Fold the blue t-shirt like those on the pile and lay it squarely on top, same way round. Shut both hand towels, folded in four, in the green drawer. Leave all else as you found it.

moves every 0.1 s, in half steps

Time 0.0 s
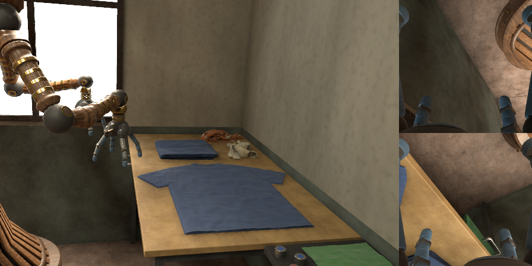C514 R406647680500600500453500588196t500390679i609500679m500609679r391500679e371581582 L335646791500600500547500412195t500610679i610500679m500390679r390500679e232591789

R498498499 L498498499
B500497499
B502490495
B503479491
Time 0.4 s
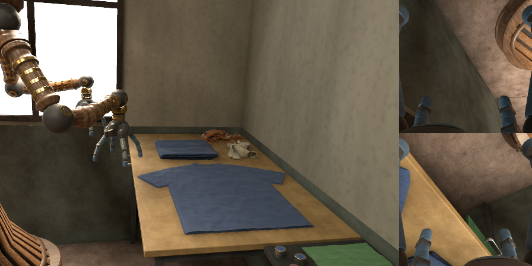C514 R407647677500600499453501589196t500390679i609500679m500609679r391500679e372581580 L338646789500600500546499411195t500610679i610500679m500390679r390500679e234591787

L502498494 B505469486
B506459482
B507451478
B507445476
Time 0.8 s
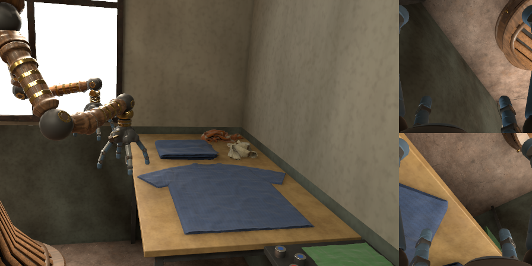C514 R419647652500600500459500591196t500390679i609500679m500609679r391500679e377580560 L357646768500600500541500409195t500610679i610500679m500390679r390500679e251591775

B508441473
B509438471
B509436471
B508435471
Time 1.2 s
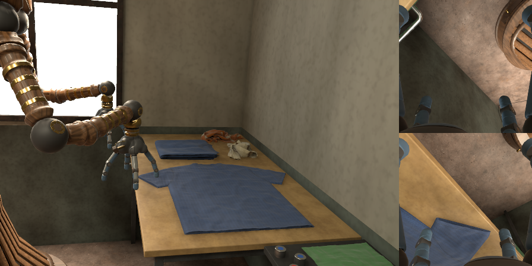C514 R434647616500600500467500594196t500390679i609500679m500609679r391500679e383580528 L381646736500600500533500406195t500610679i610500679m500390679r390500679e275591753

B508436471
B508440473
B508445475
B507452478
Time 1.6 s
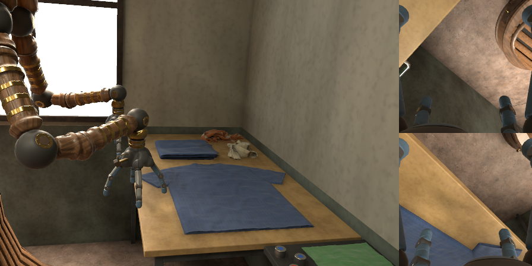C514 R444647580500600500474500597196t500390679i609500679m500609679r391500679e387581496 L401646704500600500525500403195t500610679i610500679m500390679r390500679e298591729

B506460481
B504469486
B503478490
B502489495
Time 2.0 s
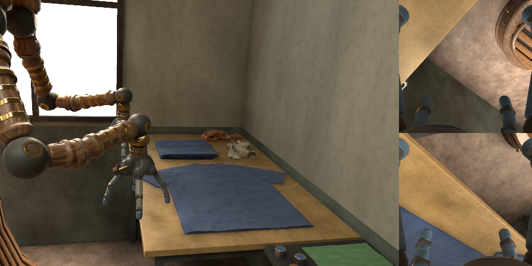C514 R448647563500600500478500598196t500390679i609500679m500609679r391500679e387581479 L410646689500600500522500402195t500610679i610500679m500390679r390500679e309591716

hold
hold
hold
hold
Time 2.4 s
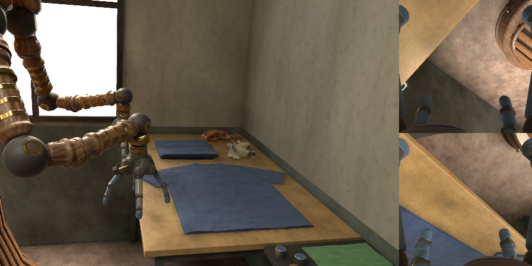C514 R448647564500600500478500598196t500390679i609500679m500609679r391500679e388581478 L410646690500600500522500402195t500610679i610500679m500390679r390500679e310591715

hold
hold
hold
hold
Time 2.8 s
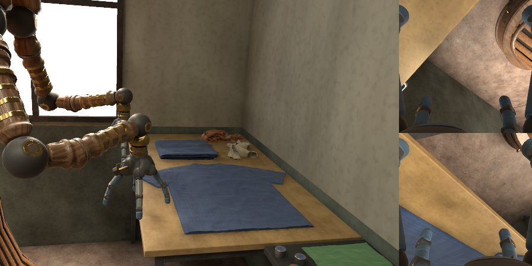C514 R448647563500600500478500598196t500390679i609500679m500609679r391500679e388580478 L410646689500600500522500402195t500610679i610500679m500390679r390500679e310591715

hold
R497496500 L497496500
R498492499e503492502 L498492499e504492501
R498484499e503484502 L498484499e504484501
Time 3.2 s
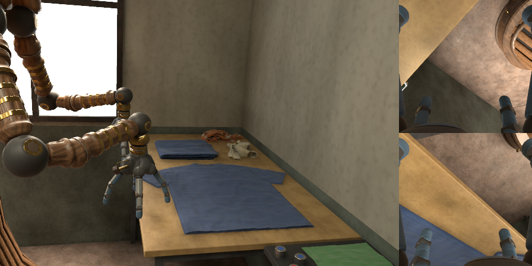C514 R448646563500600500478500598196t500390679i609500679m500609679r391500679e388580478 L410645689500600500522500402195t500610679i610500679m500390679r390500679e310591715

R498474499e503474502 L498474499e503476500
R498466499e502468504 L497466500e504468498
R498460499e502460504 L497460500e503460500
R497454500e503456502 L498454499e504458501
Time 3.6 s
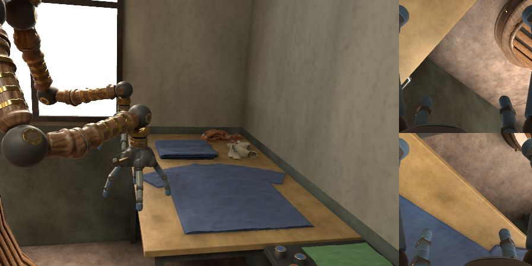C514 R448638563500600500478500598196t500390679i609500679m500609679r391500679e388573478 L410637689500600500522500402195t500610679i610500679m500390679r390500679e310584715

R497448500e504456501 L498448499e507458500
R498450499e504458501 L498450499e506460499
R498456499e503458502 L498456499e504460501
R498460499e503460502 L498460499e504460501
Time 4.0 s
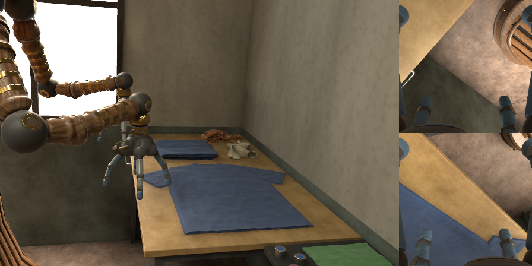C514 R448628563500600500478500598196t500390679i609500679m500609679r391500679e388564478 L410627689500600500522500402195t500610679i610500679m500390679r390500679e310575715

R497460500e503460502 L497460500e504460501
R497458500e503460502 L497458500e504460501
R498458499e503460502 L498458499e504460498
R498458499e503460502 L498458499e506460499
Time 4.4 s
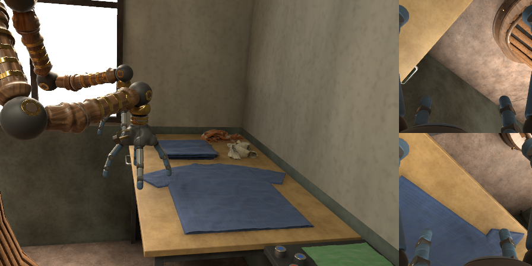C514 R448619563500600500478500598196t500390679i609500679m500609679r391500679e388555478 L410618689500600500522500402195t500610679i610500679m500390679r390500679e310566715

R498460499e503460502 L498460499e504460501
R498460499e503460502 L498460499e503460500
R498460499e502460504 L497462500e504460498
R497458500e502460504 L497458500e503460500
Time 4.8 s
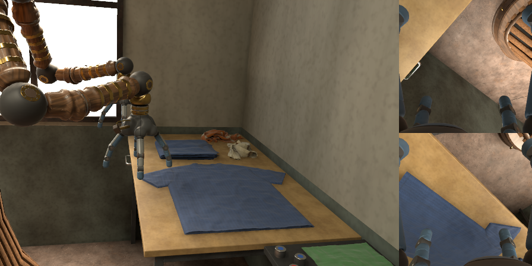C514 R448610563500600500478500598196t500390679i609500679m500609679r391500679e388546478 L410609689500600500522500402195t500610679i610500679m500390679r390500679e310557715

R497458500e503460502 L498458499e504460501
R498460499e503460502 L498460499e504460501
R498458499e503460502 L498458499e504460501
R498458499e503460502 L497458500e504460501
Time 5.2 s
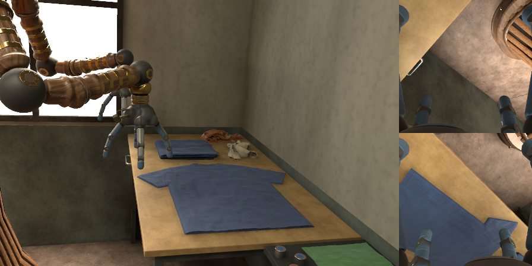C514 R448601563500600500478500598196t500390679i609500679m500609679r391500679e388537478 L410600689500600500522500402195t500610679i610500679m500390679r390500679e310548715

R497462500e503460502 L497460500e503460500
R497460500e503460502 L497460500e504460498
R498458499e503458502 L498458499e506460499
R498458499e503458502 L498458499e506460499
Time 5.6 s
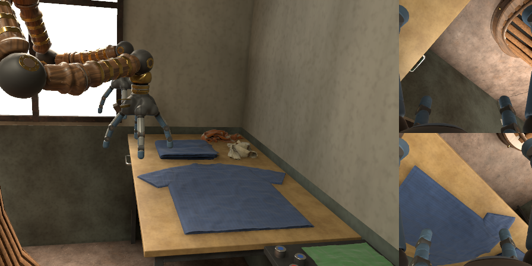C514 R448592563500600500478500598196t500390679i609500679m500609679r391500679e388528478 L410591689500600500522500402195t500610679i610500679m500390679r390500679e310539715

R498460499e503460502 L498460499e504458501
R498458499e503460502 L498458499e504460501
R497460500e503460502 L496460499e504460501
R496458499e503460502 L496458499e503460500
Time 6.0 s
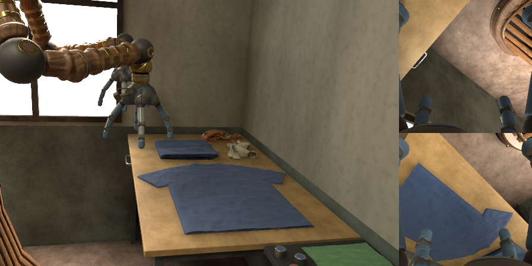C514 R448584563500600500478500598196t500390679i609500679m500609679r391500679e388519478 L410583689500600500522500402195t500610679i610500679m500390679r390500679e310530715

R497458498e503460502 L498458499e506460499
R498460499e503460502 L498460499e506460499
R498462499e502460504 L498462499e506460499
R497466500e502460504 L497466500e503460500
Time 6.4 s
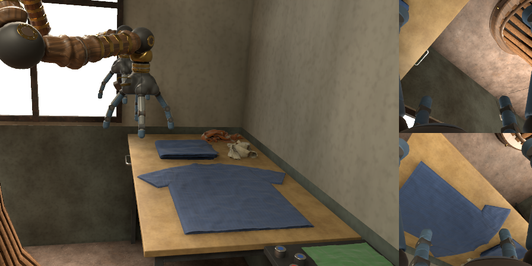C514 R448575563500600500478500598196t500390679i609500679m500609679r391500679e388511478 L410574689500600500522500402195t500610679i610500679m500390679r390500679e310522715

R498472499e500464503 L497474500e503464500
R498482499e502478504 L496482499e503476500
R497490498e502490504 L497490498e504490501
hold
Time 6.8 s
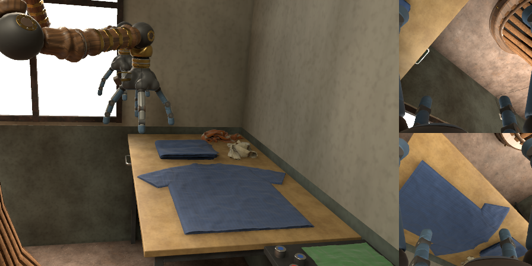C514 R448572563500600500478500598196t500390679i609500679m500609679r391500679e387506478 L410571689500600500522500402195t500610679i610500679m500390679r390500679e310516715

hold
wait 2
R497498500 L497496500
L494496501500502500500
L493496503
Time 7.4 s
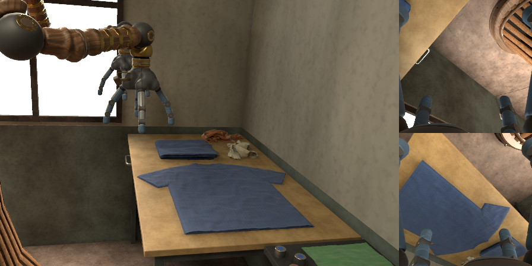C514 R448572563500600500478500598196t500390679i609500679m500609679r391500679e387506478 L410571689500600500521500402195t500610679i610500679m500390679r390500679e310516715

L492496504500502500500e498502496
L491494506500504500500e496504495
L488494506501506498500e495502497
L488494506501506498500e494502498
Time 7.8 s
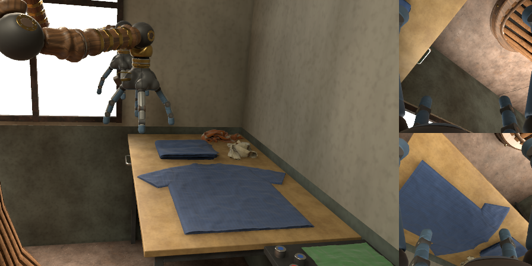C514 R448572563500600500478500598196t500390679i609500679m500609679r391500679e387506478 L409570690500600500518500402195t500610679i610500679m500390679r390500679e308516715

L487492508500508500500e494500498
L486490510500508500500e494502498
L485490511503508500500e491502496
L482490512503510500500e489502495
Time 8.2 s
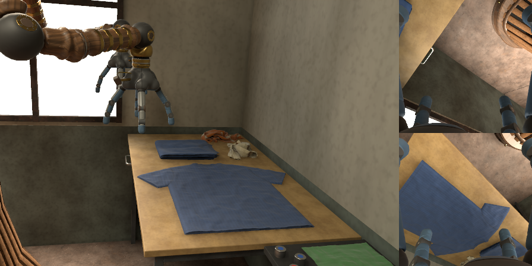C514 R448572563500600500478500598196t500390679i609500679m500609679r391500679e387506478 L406569693501600501512501401195t500610679i610500679m500390679r390500679e305517714

L481488513500510500500e486502495
L478490514500510500500e486502495
L476490513502512501500e486504492
L476490510502512501500e484504491
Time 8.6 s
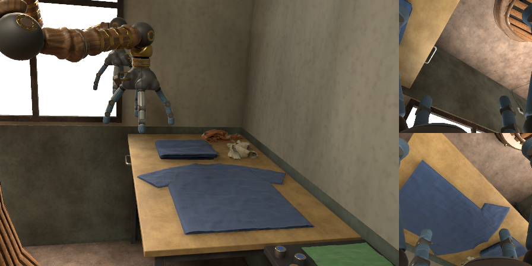C514 R448572563500600500478500598196t500390679i609500679m500609679r391500679e387506478 L402567695501600501505501400195t500610679i610500679m500390679r390500679e300517713

L476490510502510501500e484506489
L474496506500510500500e483508486
L472502498499510502500e484510481
L472508491498508503500e486512475
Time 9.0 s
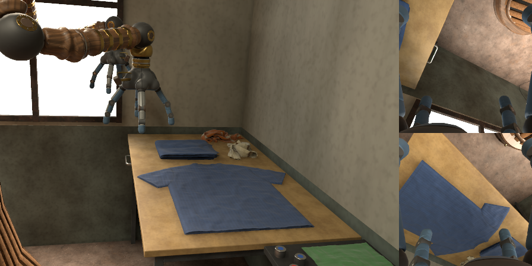C514 R448572563500600500478500598196t500390679i609500679m500609679r391500679e388506478 L397566697501600501495501400195t500610679i610500679m500390679r390500679e295519710

L473516479497504505500e489516468
L475524466495502507500e491520460
L479530453494500505500e496524453
L482536441491498506500e499528446
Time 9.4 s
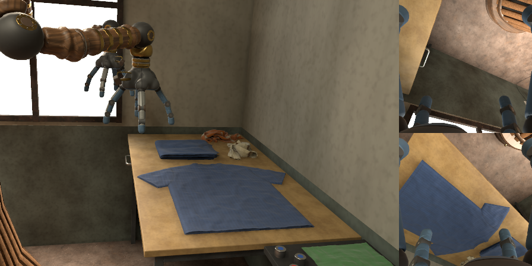C514 R448572563500600500478500598196t500390679i609500679m500609679r391500679e388506478 L392571690497600497493497400195t500610679i610500679m500390679r390500679e292522701

L485538434490496508500e505528440
L490534427491496506500e509528438
L495530423491496506500e513526436
L502526421491496506500e517526434
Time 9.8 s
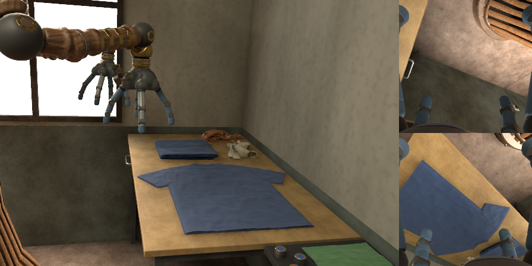C514 R448572563500600500478500598196t500390679i609500679m500609679r391500679e388506478 L390579674493599490496490401195t500610679i610500679m500390679r390500679e292528688

L507522420490498503500e521524432
L513516419492498501500e524522431
L519510421492498501500e530520433
L524504424492498501500e535516436
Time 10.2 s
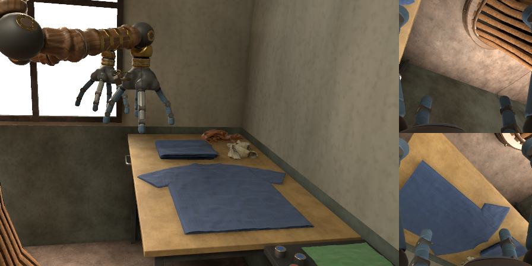C514 R448572563500600500478500598196t500390679i609500679m500609679r391500679e388506478 L393583656491598484498484401195t500610679i610500679m500390679r390500679e296532674

L527500433493500500500e534514441
L528496446494500498500e530510450
L525496461495498497500e526508460
L522496476493498495500e519506467
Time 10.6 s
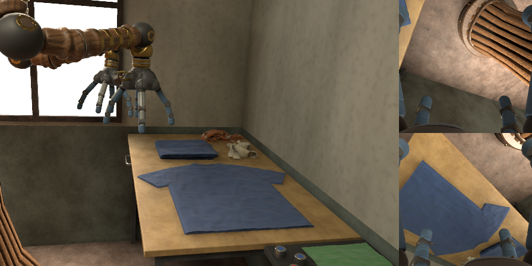C514 R448572563500600500478500598196t500390679i609500679m500609679r391500679e388506478 L399583644492598479499479402195t500610679i610500679m500390679r390500679e302535664

L518496488493498495500e517504473
L516498494495496497500e515502479
L517498497495496497500e514502480
L518496498495498497500e514502480
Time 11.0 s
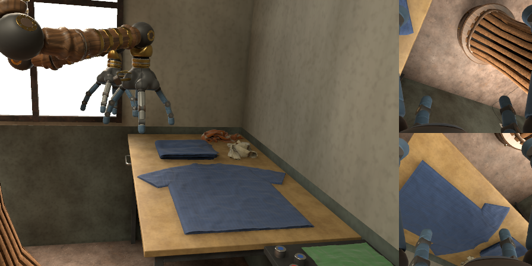C514 R448572563500600500478500598196t500390679i609500679m500609679r391500679e388506478 L404583641495597475501475403195t500610679i610500679m500390679r390500679e305535659

L519496501496498495500e515500481
L520496502496496495500e516500484
L521494505496496495500e518502485
L523494506496498495500e519502487
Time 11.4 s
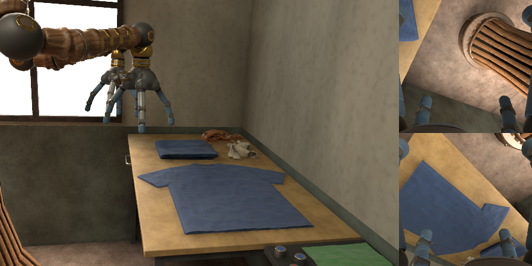C514 R448572563500600500478500598196t500390679i609500679m500609679r391500679e388506478 L409582641499596472502472404195t500610679i610500679m500390679r390500679e308536655

L525492510496498495500e521500488
L526492511497496493500e521500490
L525492513497496493500e520500492
L523492516499498494500
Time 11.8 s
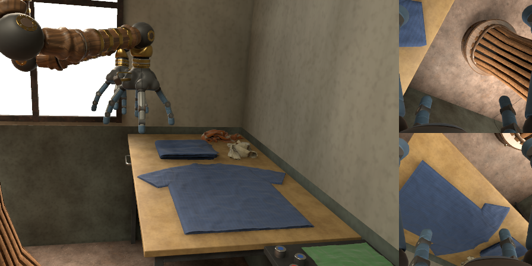C514 R448572563500600500478500598196t500390679i609500679m500609679r391500679e388506478 L416580643503595470503470405195t500610679i610500679m500390679r390500679e312536653

L525490520499498494500
L525490520500496493500
L526490523500496493500
L524490524500498493500
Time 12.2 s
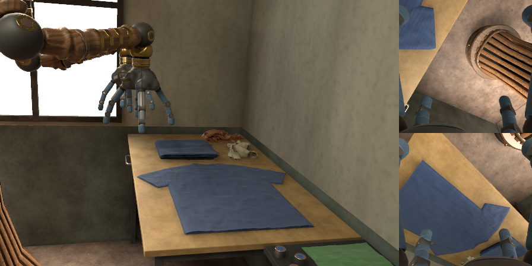C514 R448572563500600500478500598196t500390679i609500679m500609679r391500679e387506478 L422578648508595470504470405195t500610679i610500679m500390679r390500679e315535653

L525490527500498493500
L524490529502498494500
L525488527502500494500
L529482525501504491500
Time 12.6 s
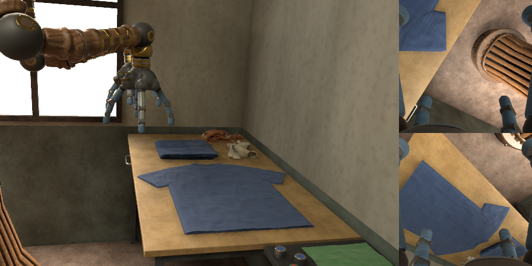C514 R448572563500600500478500598196t500390679i609500679m500609679r391500679e387506478 L428576653513595471503470405195t500610679i610500679m500390679r390500679e320535654

L533474519502512490500e532496513
L541464511504520488500e538494522
L554450511505534482500e553492532
L566434510509548477500e565488543
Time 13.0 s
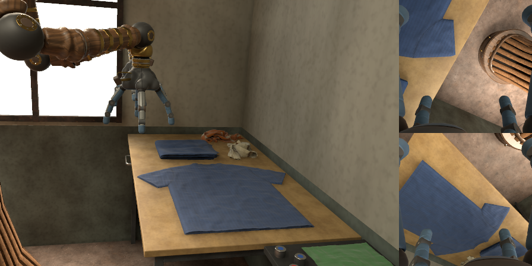C514 R448572563500600500478500598196t500390679i609500679m500609679r391500679e387506478 L434573655516594470495471404195t500610679i610500679m500390679r390500679e325535655

L570428512511556474500e569484551
L563430515513558475500e566482556
L546444515512550479500e552484551
L532454513511542484500e540484545
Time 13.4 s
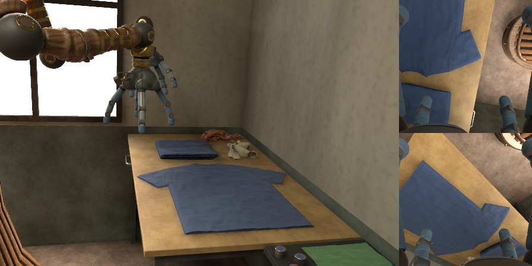C514 R448572563500600500478500598196t500390679i609500679m500609679r391500679e387506478 L448558657521594471453484413195t500610679i610500679m500390679r390500679e337531665

L521460515512540486500e534484546
L516464519514538488500e530482548
L514470522514538490500e527482548
R497498500 L510474524513536492500e524480549
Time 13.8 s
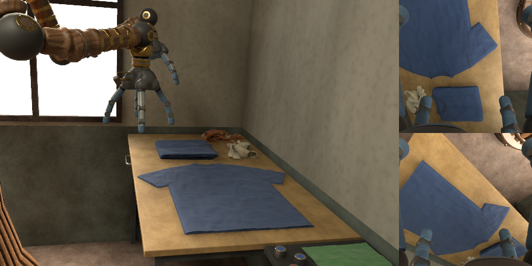C514 R448572563500600500478500598196t500390679i609500679m500609679r391500679e387506478 L452551661521594475431496428195t500610679i610500679m500390679r390500679e343528675

L506480526513536492500e520482548
L502484528513534495500e517480549
L498486530514532498500e516480550
L493490531514532498500e512480550
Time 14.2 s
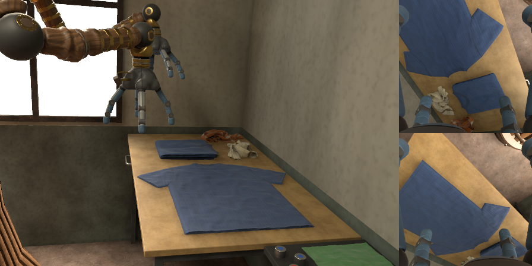C514 R448572563500600500478500598196t500390679i609500679m500609679r391500679e387506478 L454547667519596480412508453195t500610679i610500679m500390679r390500679e346524685

L490494532513530499500e508480547
L488496531512528501500e507478546
L485498531512528501500e506480543
L484500533510526502500e503480541
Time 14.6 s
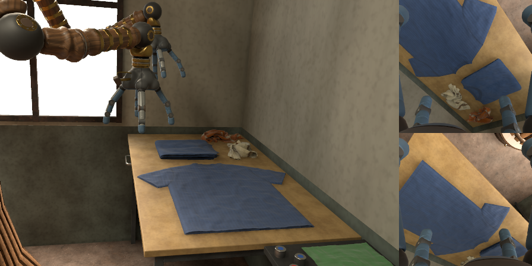C514 R448572563500600500478500598196t500390679i609500679m500609679r391500679e387506478 L452547674515598486404512475195t500610679i610500679m500390679r390500679e346521694

L483502532509524504500e503480541
L481504531509524504500e500480539
L481504531509522504500e499482536
L479504530509520504500e499482533
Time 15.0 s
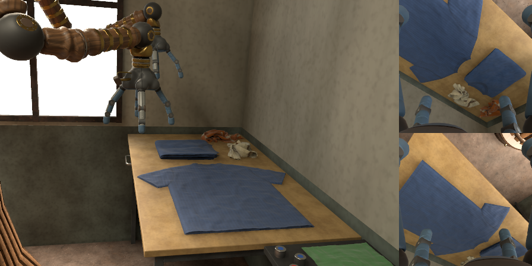C514 R448572563500600500478500598196t500390679i609500679m500609679r391500679e387506478 L448548682511599491401510494195t500610679i610500679m500390679r390500679e345517702

L479506527508518506500e498482530
L480506525507516505500e499482529
L480506525507516505500e498484528
L480506522505514506500e500486524
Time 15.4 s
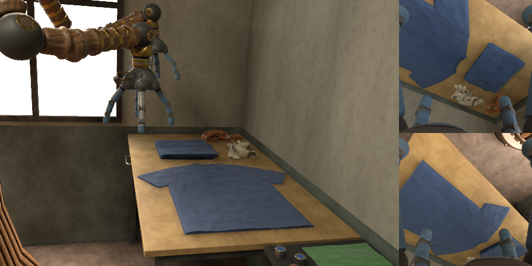C514 R448572563500600500478500598196t500390679i609500679m500609679r391500679e387506478 L444550688506600495401507508195t500610679i610500679m500390679r390500679e342514708

L481504521505512506500e500486522
L482506519504510505500e499488519
L483506517504510505500e497490518
L485504514502508504500e500490514
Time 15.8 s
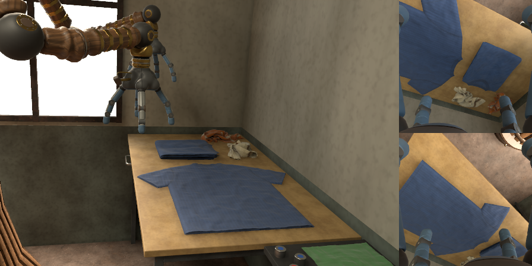C514 R448572563500600500478500598196t500390679i609500679m500609679r391500679e387506478 L440551692502600498401502516195t500610679i610500679m500390679r390500679e341512712

L488502511503506502500e501492513
L489502509503506502500
L491502506
L495500504499502502500
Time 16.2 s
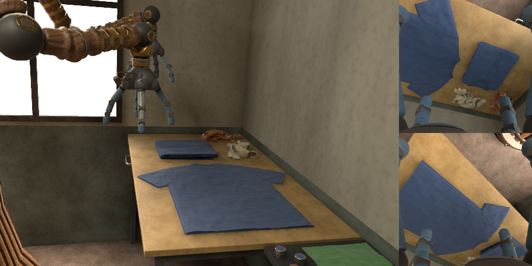C514 R448572563500600500478500598196t500390679i609500679m500609679r391500679e387506478 L439552694500600500402500520195t500610679i610500679m500390679r390500679e340512714

hold
L497498500
hold
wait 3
L496498499
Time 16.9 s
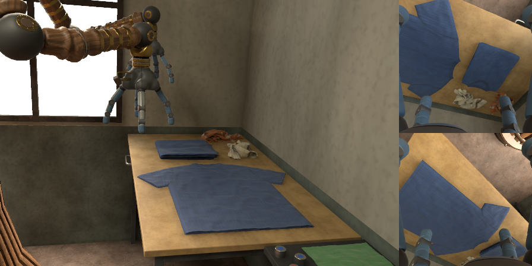C514 R448572563500600500478500598196t500390679i609500679m500609679r391500679e387506478 L438552695500600499402500521195t500610679i610500679m500390679r390500679e340511714

L494496498
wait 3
Li502500499r498500499
Li510500496r490500496
Li517500492r483500492
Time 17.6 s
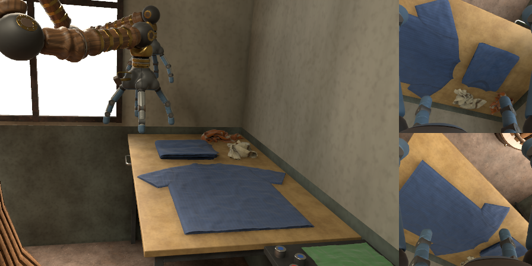C514 R448572563500600500478500598196t500390679i609500679m500609679r391500679e387506478 L438552694500600499402500521195t500610679i612500678m500390679r388500678e340512714

Li524500487r476500487
Li524500486r476500486
Li520500486r480500486
Li512500490r488500490
